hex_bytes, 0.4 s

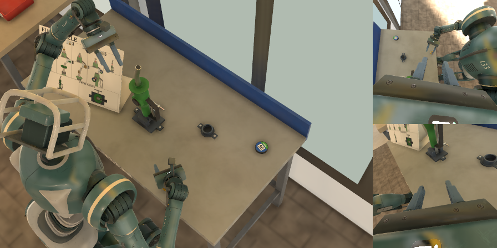R -219 1709 842, -32 54 78, 93 3 36, 53. L -341 1279 1005, 36 74 -57, -83 -2 -55, 38. Base. Camera 1826, -7 86 51, 100 8 0

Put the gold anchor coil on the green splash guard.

4A47487587538447FA856800800800800800800A7C800800800
